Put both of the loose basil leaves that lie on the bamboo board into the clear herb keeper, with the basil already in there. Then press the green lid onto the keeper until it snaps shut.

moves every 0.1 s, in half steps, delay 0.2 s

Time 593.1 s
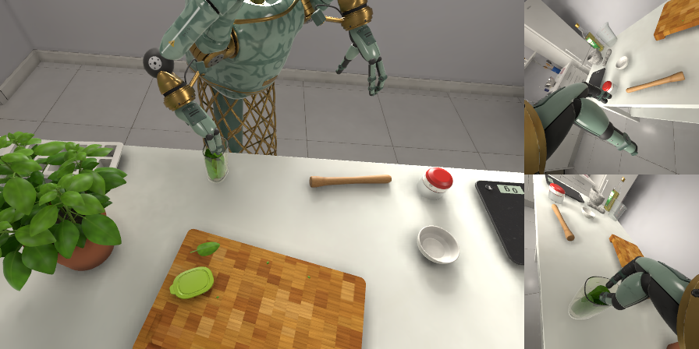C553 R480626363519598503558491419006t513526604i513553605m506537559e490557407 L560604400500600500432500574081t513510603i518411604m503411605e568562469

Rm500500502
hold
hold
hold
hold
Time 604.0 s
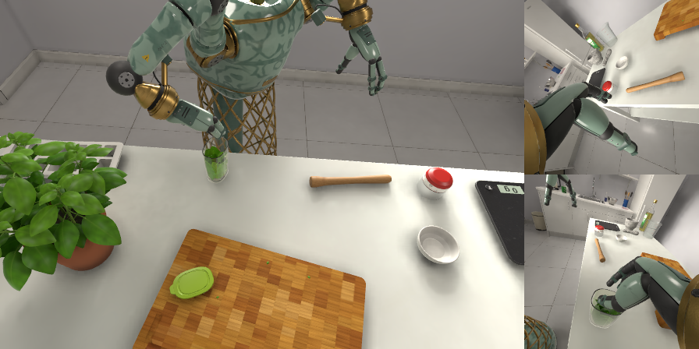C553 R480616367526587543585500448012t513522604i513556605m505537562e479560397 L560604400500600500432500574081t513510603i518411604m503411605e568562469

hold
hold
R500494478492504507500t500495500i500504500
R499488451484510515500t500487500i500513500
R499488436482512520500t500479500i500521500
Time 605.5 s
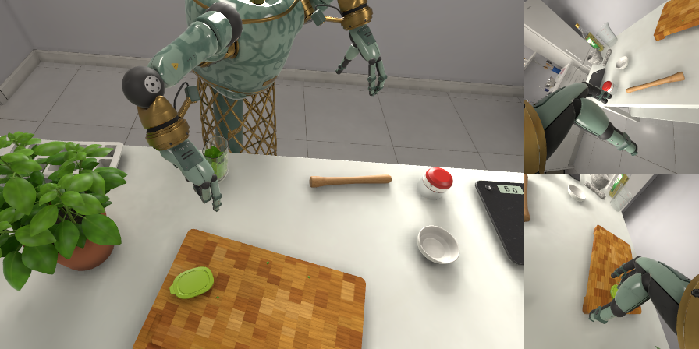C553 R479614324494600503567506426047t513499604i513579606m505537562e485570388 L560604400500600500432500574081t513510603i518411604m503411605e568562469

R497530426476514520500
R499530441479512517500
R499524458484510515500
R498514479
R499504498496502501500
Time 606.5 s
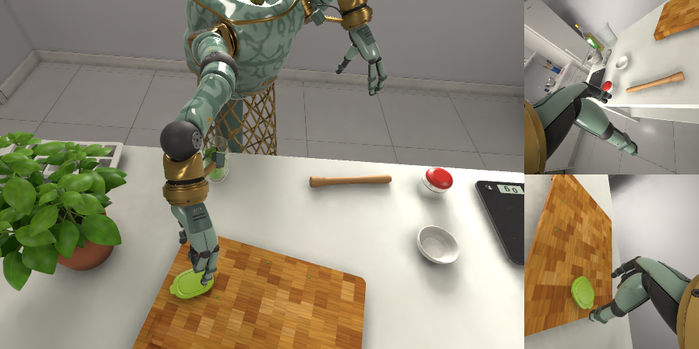C553 R478622298471594483554501416047t513499604i513579606m505537562e484586378 L560604400500600500432500574081t513510603i518411604m503411605e568562469

hold
R497500510
R498500511
R500500511
hold
hold
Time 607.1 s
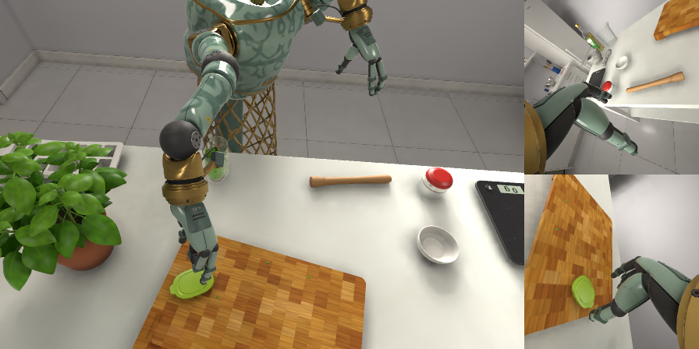C553 R478622298471594482554501416047t513499604i513579606m505537562e484586378 L560604400500600500432500574081t513510603i518411604m503411605e568562469

R496530500500502500500
R492558490t500505501i500496501m500500499
R492564490500502500500t500502500i500499500m500499500
R493558494500504500500t500504500i500497500
R496546501t500505500i500495500m500500497
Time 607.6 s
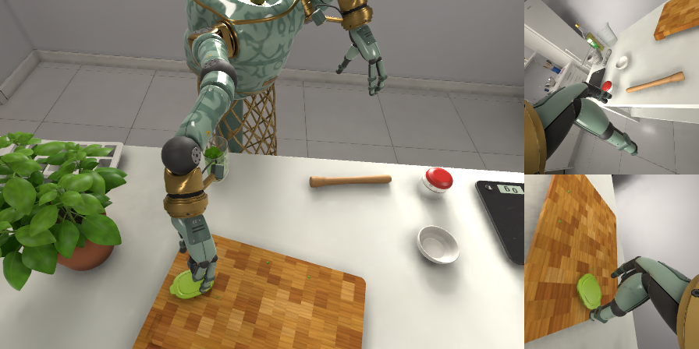C553 R477630296471594483553501415044t513501605i513578606m505537562e483590377 L560604400500600500432500574081t513510603i518411604m503411605e568562469

R498532507t500499500i500502500m500501500
R499516509i500502500
Rm500500502
hold
Rt500502500i500498500
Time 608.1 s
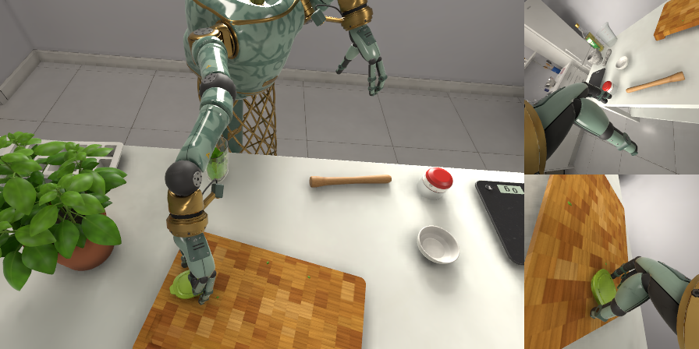C553 R476640295471594484551501414043t513502605i513578606m505537562e483596375 L560604400500600500432500574081t513510603i518411604m503411605e568562469

Rt500510500i500490500
hold
Rt500506500i500496500
Ri500499500m500500499
Rt500504500i500496500m500500497
hold
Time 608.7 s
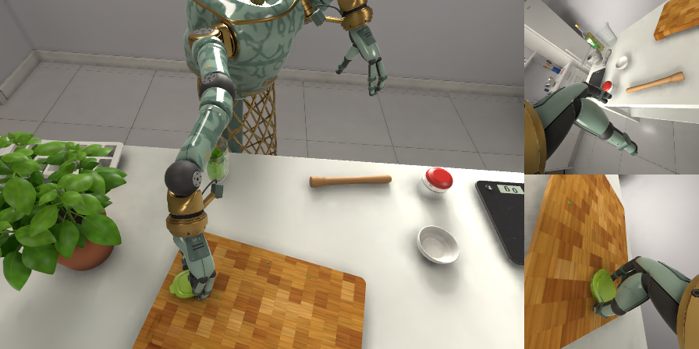C553 R476640295471594484551501414032t513509605i513570606m505537562e482596375 L560604400500600500432500574081t513510603i518411604m503411605e568562469

Rt500505499i500494499m500500497
Rm500500497
Rt500506499i500494499
Rt501508500i501493500m500500497
hold
Rm500500497
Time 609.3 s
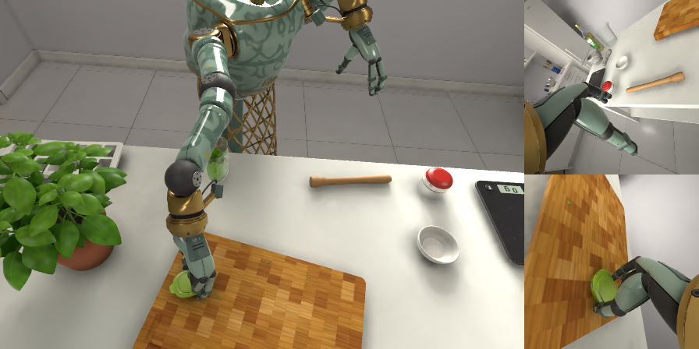C553 R476640295471594484551501414030t513510604i513568605m505537557e483596375 L560604400500600500432500574081t513510603i518411604m503411605e568562469

hold
R502498510
hold
hold
hold
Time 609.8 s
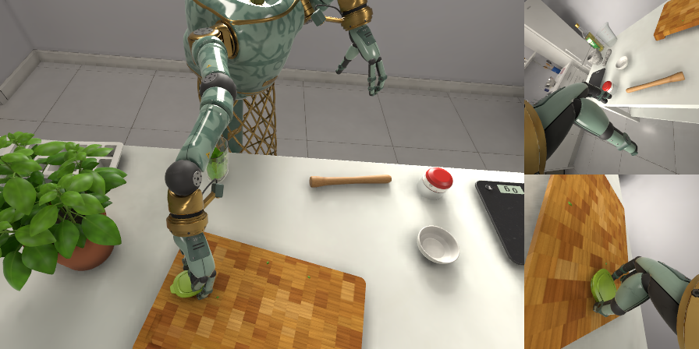C553 R476640295471594484551501414030t513510605i513569606m505537554e483596375 L560604400500600500432500574081t513510603i518411604m503411605e568562469

R499484509
R498468507
R499464509
R499470509
R501482508
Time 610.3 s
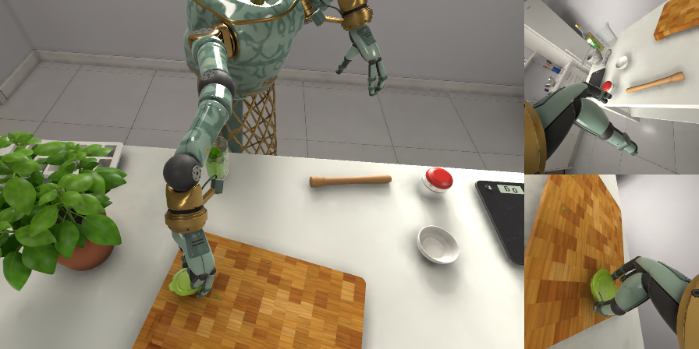C553 R476636295471594484552501414030t513510605i513569606m505537554e482594375 L560604399500600500432500574081t513510603i518411604m503411605e568562469

hold
hold
R499500509
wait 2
R500478534498490501500
R502458561500482500500
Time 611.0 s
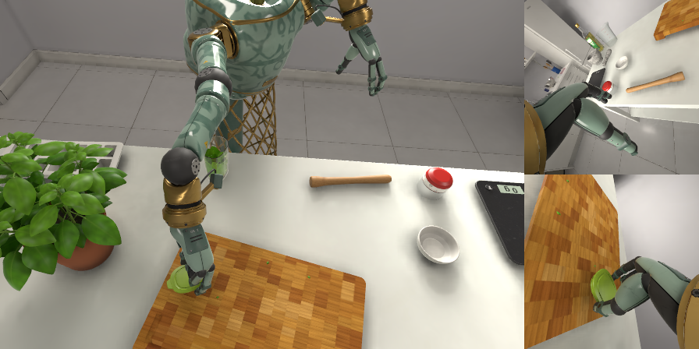C553 R476633295471594484551501414030t513510605i513569606m505537554e481593375 L560604399500600500432500574081t513510603i518411604m503411605e568562469

R506452583501476502500e541422544
R506454594501470504500
R504462601503466503500
R502472602503466501500
R504480601503466501500
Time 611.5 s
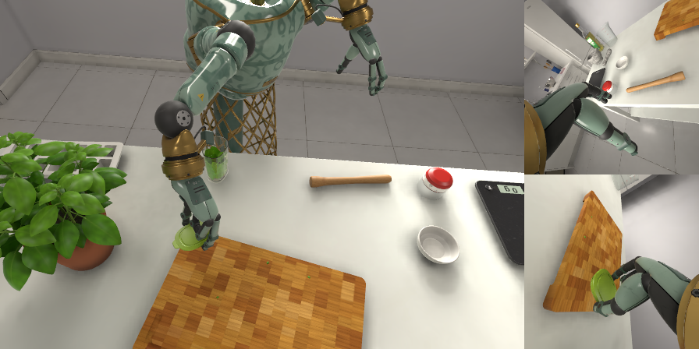C553 R477622313473594477568502427030t513510605i513569606m505537554e491575386 L560604400500600500432500574081t513510603i518411604m503411605e568562469

R504484601503464503500
R504486601503464503500
R504490601505466502500
R505496597505468502500
R504502588503470503500
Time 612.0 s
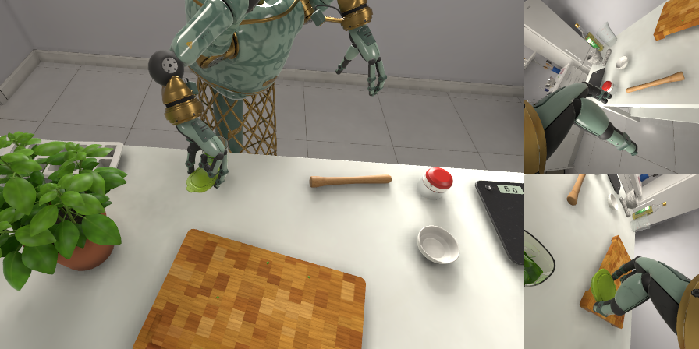C553 R478617340480594471588504453030t513510605i513569606m505537554e493561403 L560604400500600500432500574081t513510603i518411604m503411605e568563469

R503508576503474501500
R501510559503480501500
R500506534503488501500
hold
hold
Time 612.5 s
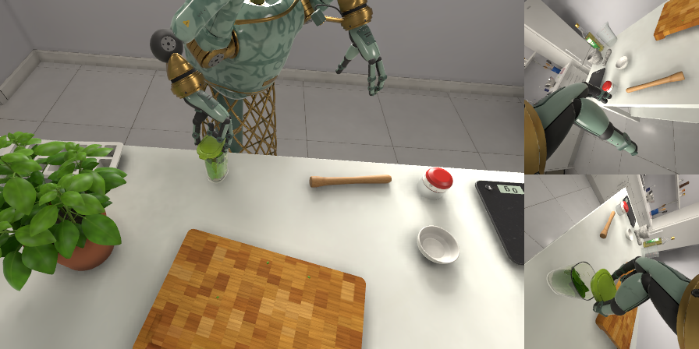C553 R479618359486594468597506475030t513510605i513569606m505537554e493555415 L560604400500600500432500574081t513510603i518411604m503411605e568563469

hold
hold
hold
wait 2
R500500500
R499500498
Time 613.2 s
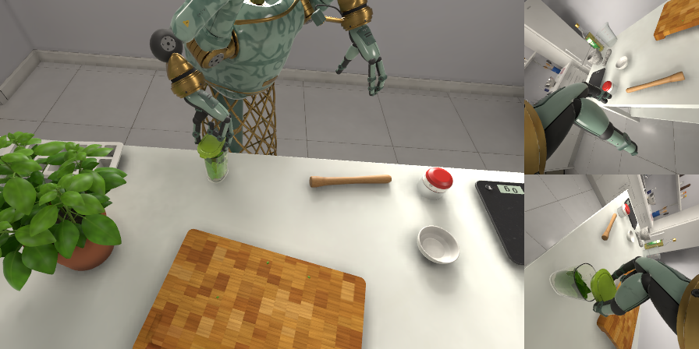C553 R479618360486594469597506476030t513510605i513569606m505537554e493555415 L560604400500600500432500574081t513510603i518411604m503411605e568563469

hold
hold
hold
R501500513497500493500
R500502522494500485500
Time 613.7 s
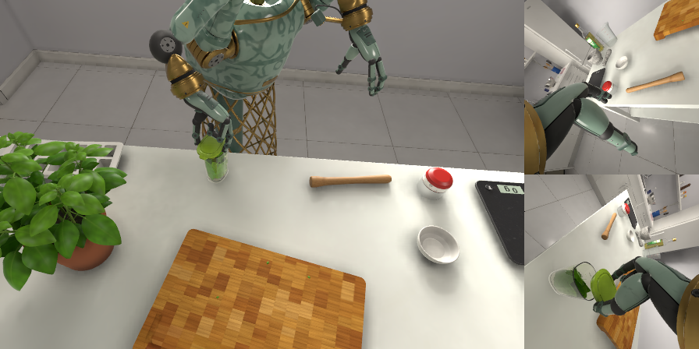C553 R479619359486594469597507476030t513510605i513569606m505537554e493555415 L560604400500600500432500574081t513510603i518411604m503411605e568563469

R499504526492500484500e487492501
R499506526494500483500e496498495
R500512517496500489500e501504487
R499514509e504508483
R500508504e504504488
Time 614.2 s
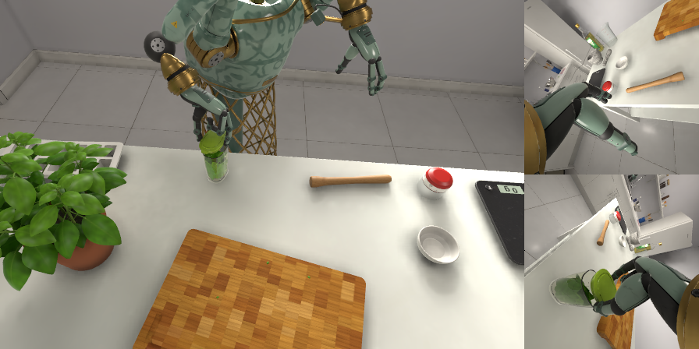C553 R480620364499593464597492476030t513510605i513569606m505537554e490553416 L560604400500600500432500574081t513510603i518411604m503411605e568562469

R501502504500500500500e502502495
Re501502497
hold
hold
hold
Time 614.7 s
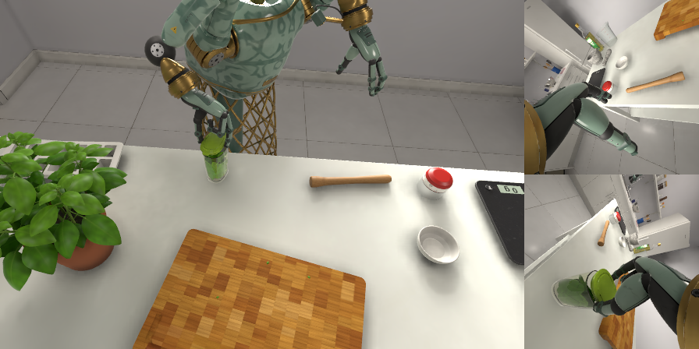C553 R480622364499593463597491476030t513510605i513569606m505537554e490554414 L560604400500600500432500574081t513510603i518411604m503411605e568562469

R499500503
R499504503
R500506504
R500506504
R500504504
R497502503
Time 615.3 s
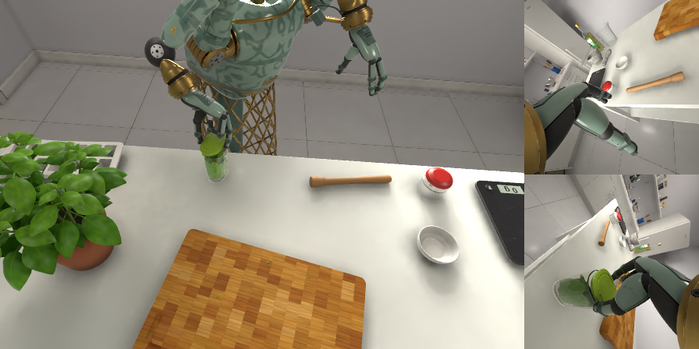C553 R480622364499593463597491476030t513510605i513569606m505537554e490554414 L560604400500600500432500574081t513510603i518411604m503411605e568562469

R495502504
R495502504
R495502504
R497502503501500502500
R500502504501500504500
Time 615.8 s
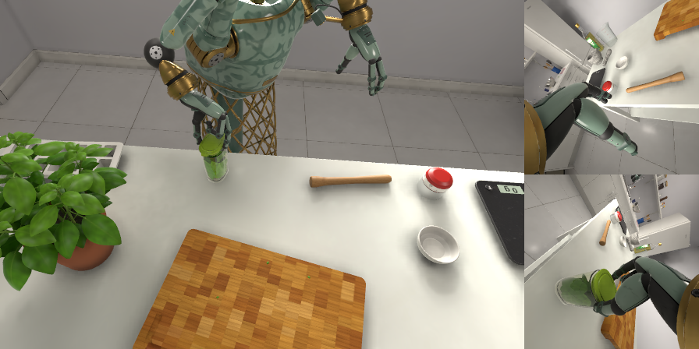C553 R479623365499593463597491476030t513510605i513569606m505537554e489554413 L560604400500600500432500574081t513510603i518411604m503411605e568562469

R501502504503500507500
R503502501504500509500
R503504501504500511500
R503506501504500511500
R503506501504500509500
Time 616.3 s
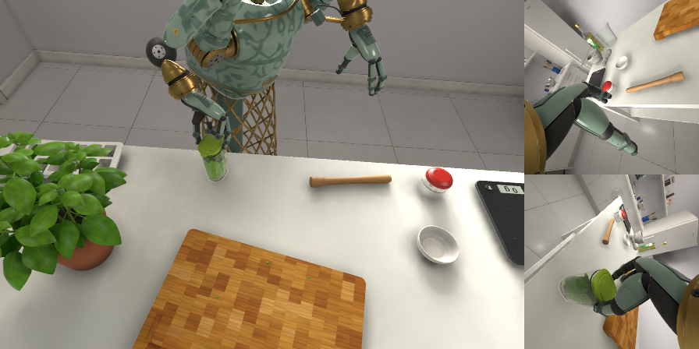C553 R479623365494594465597497476030t512510605i513569606m505537554e492555413 L560604400500600500432500574081t513510603i518411604m503411605e568562469

R503508501504500509500
hold
hold
hold
hold
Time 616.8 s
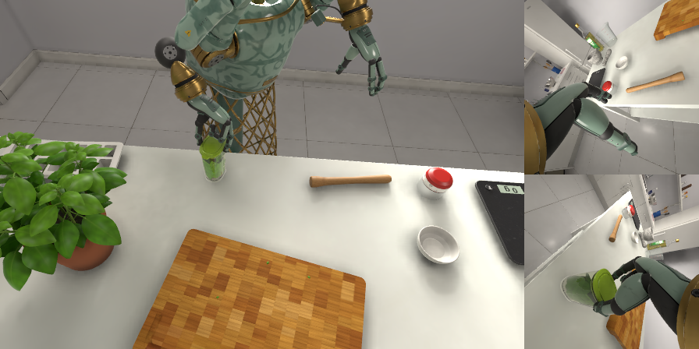C553 R479625365486594469597506476030t513511605i513569606m505537554e496557414 L560604399500600500432500574081t513510603i518411604m503411605e568562469

Rt501504500i500496500
R501498502t500501500i500499500
R499496503t500498500i500502500
Rt500497500i500503500
R500496504t500496500i500504500
Rt500493500i500507500m500500502
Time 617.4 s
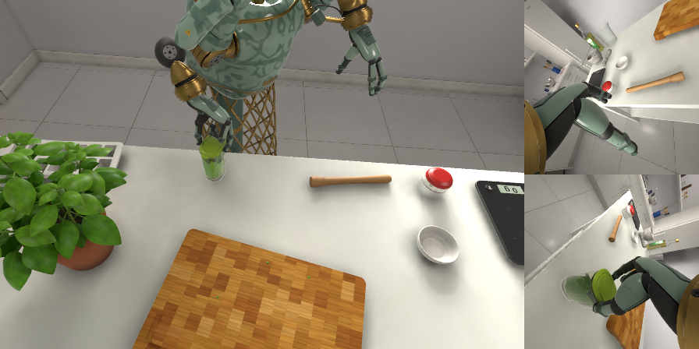C553 R479625365486594469597506476031t513509605i513570606m505537554e496557414 L560604400500600500432500574081t513510603i518411604m503411605e568562469

Ri500505500m500500505
Rm500500505
Rm500500505
Rm500500504
R501498502
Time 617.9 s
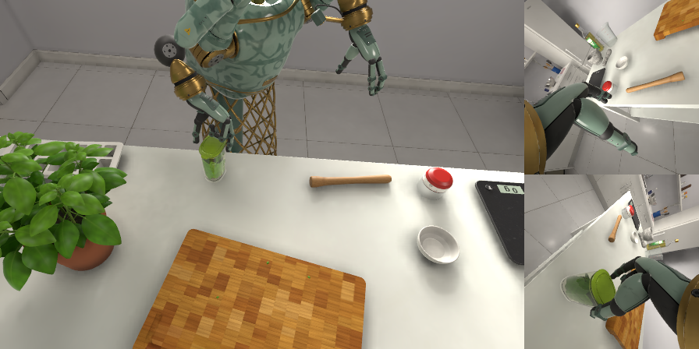C553 R479624365486594469597506476042t513502605i513576606m505537558e496557414 L560604400500600500432500574081t513510603i518411604m503411605e568562469

R501486502
R500474504
R500472504
R499476503t500502500i500497500
R499486503509496496500t500510500i500490500
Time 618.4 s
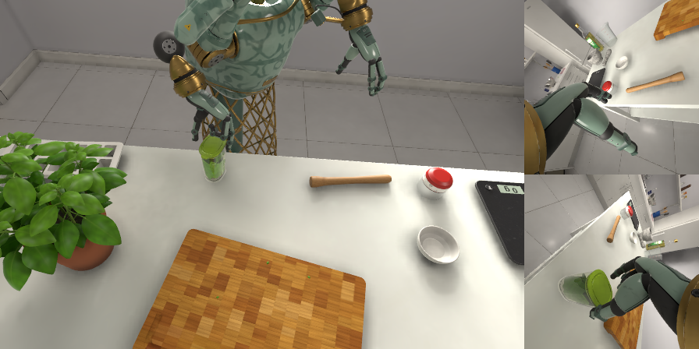C553 R479621365486594469597506476043t513501605i513577606m505537562e496556416 L560604400500600500432500574081t513510603i518411604m503411605e568562469

R500494500519490493500i499490500
R499498496524486491500t500509500i500490500
R499500496526486490500t500508500i500489500
R499504498526488490500t499508500i500488500
R498506501522490491500t500509500i500493500
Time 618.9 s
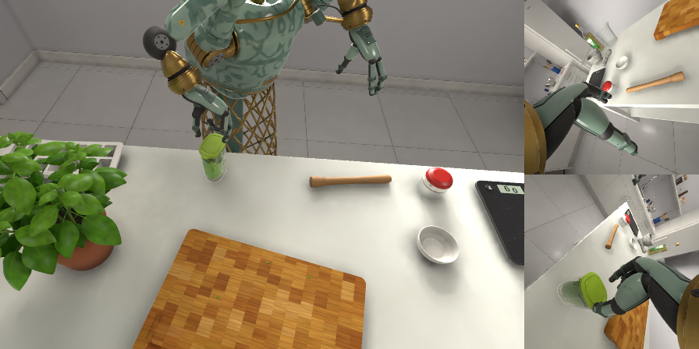C553 R479618364492598480598504483029t513510605i513566606m505537562e492556412 L560604400500600500432500574081t513510603i518411604m503411605e568562469

R499508503517492494500t500510499i500495499
R501508504513494495500t500504499i500493499
R501506504t500503500i500498500
Rt500502499i500497499
Rt500508498i501493498m500500498
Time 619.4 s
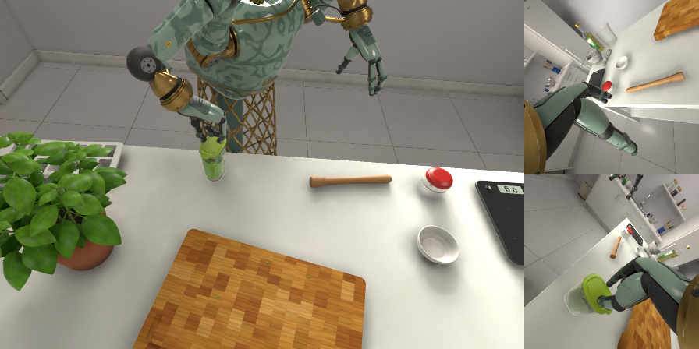C553 R479620364501600500600499493011t513522604i513554605m505537562e486558403 L560604400500600500432500574081t513510603i518411604m503411605e568562469

Rt500502500i500501500m500500501
Rm500500501
hold
hold
R497502503500498500500
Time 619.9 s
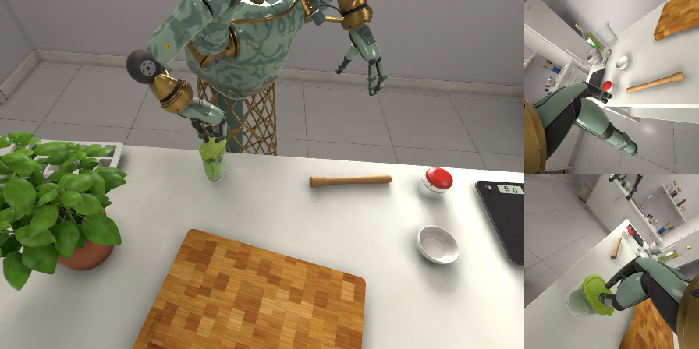C553 R479620364501600500600499493006t513526604i513552605m505536562e486558402 L560604400500600500432500574081t513510603i518411604m503411605e568562469

R495506504
R495508504
R498508505
R500508504
R500508504
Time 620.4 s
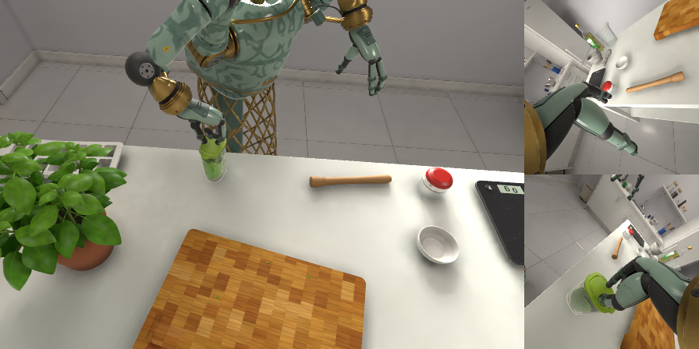C553 R478621364501600500600499494008t513525604i513553605m505537563e485558401 L560604400500600500432500574081t513510603i518411604m503411605e568562469

R500510504
R501512502i500501500
R501516502
R499520503
R498522501
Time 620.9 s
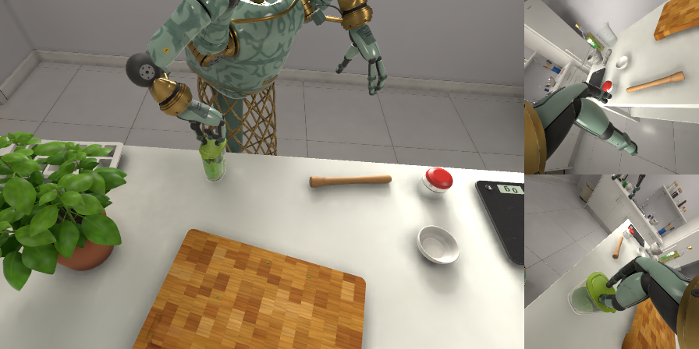C553 R478622364501600500600499494008t512525604i513553605m505537563e485558401 L560604400500600500432500574081t513510603i518411604m503411605e568562469

R500500500t501499501i500502501
Rt501504500i500498500m500500499
Rt501508498i501493498m500500497
R498502505t500509498i501491498
Rt500507498m500500497
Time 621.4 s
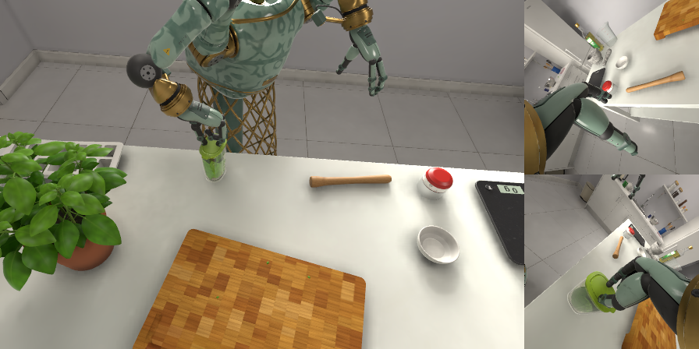C553 R479622364501600500600499494009t513524605i513554605m505537563e486559401 L560604399500600500432500574081t513510603i518411604m503411605e568563468

Rm500500497
R502492506t500486502i499513502m500500502
R500466506t500479502i499520502m500500502
R497440514t499489501i499510501
R494426534t500489500i500510500m500500502
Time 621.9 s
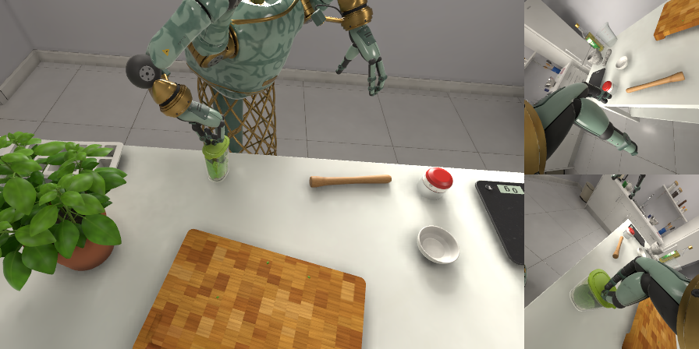C553 R478622364501600500600499494000t513533603i514546603m505537558e486558401 L560604400500600500432500574081t513510603i518411604m503411605e568562469

R494426547t500486500i500514500
R496440545t500478500i500522500
R496458536t500478499i500521499
R498480518t500484499i500514499
R500496504t500491498i500508498
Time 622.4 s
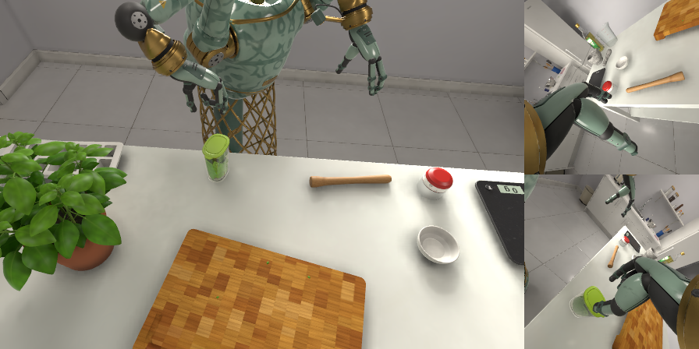C553 R477604372501600499600499494036t513506605i513573606m505537562e486553412 L560604400500600500432500574081t513510603i518411604m503411605e568562469

Rt500496499i500504499
hold
hold
hold
hold
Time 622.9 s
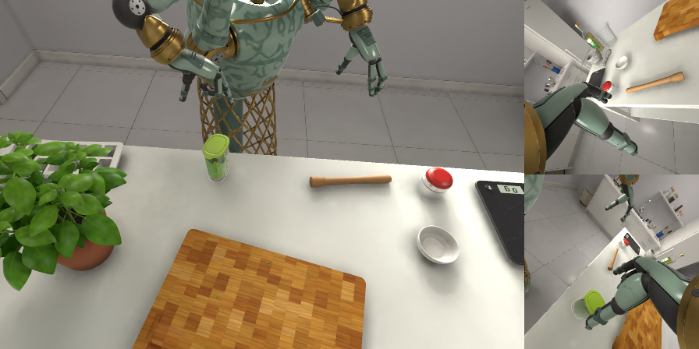C553 R477602374501600500600499494061t513490603i513589604m505537562e486553414 L560604399500600500432500574081t513510603i518411604m503411605e568562469

hold
hold
hold
hold
hold
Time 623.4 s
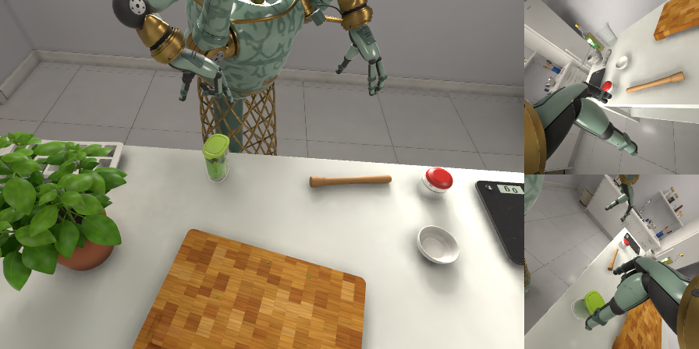C553 R477601374501600500600499494061t513489603i513589604m505537562e486553414 L560604400500600500432500574081t513510603i518411604m503411605e568562469

hold
hold
hold
hold
hold
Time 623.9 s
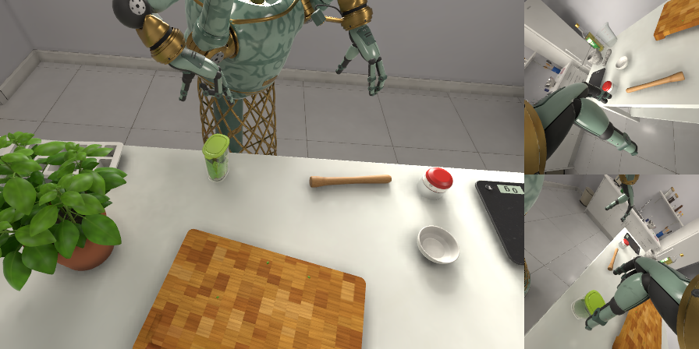C553 R477601374501600500600499494061t513489603i513589604m505537562e486553414 L560604400500600500432500574081t513510603i518411604m503411605e568562469

hold
hold
hold
hold
hold
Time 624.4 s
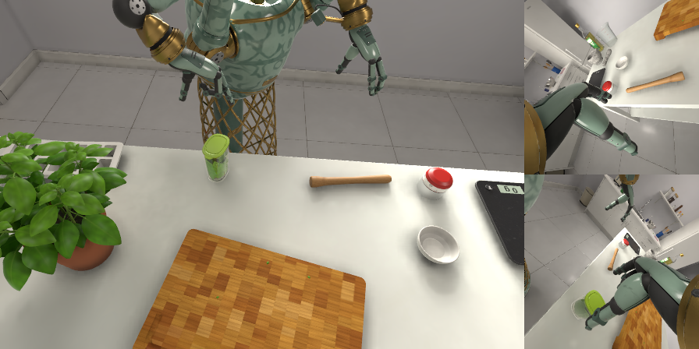C553 R477601374501600500600499494061t513489603i513589604m505537562e486553414 L560604400500600500432500574081t513510603i518411604m503411605e568562469

done
